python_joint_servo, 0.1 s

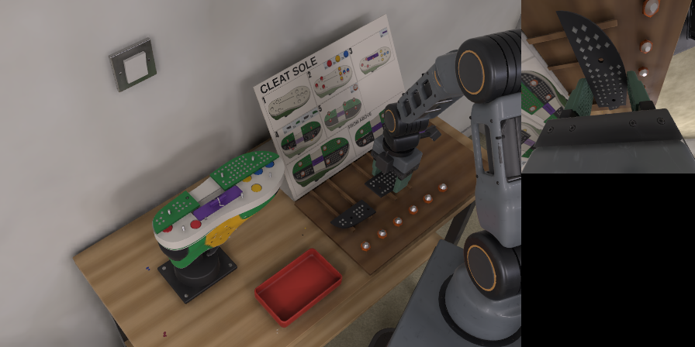R joints 41 28 124 2 27 -114, 338 -241 88, 1 1 -100, -94 33 -1, 55. Torso joints 516. Camera 141 633 1118, 34 -54 -77, -85 -52 -1
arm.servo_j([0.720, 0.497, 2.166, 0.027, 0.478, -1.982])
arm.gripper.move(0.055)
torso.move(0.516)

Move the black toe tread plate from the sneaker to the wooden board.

arm.servo_j([0.785, 0.618, 2.107, 0.006, 0.410, -2.028])
arm.gripper.move(0.047)
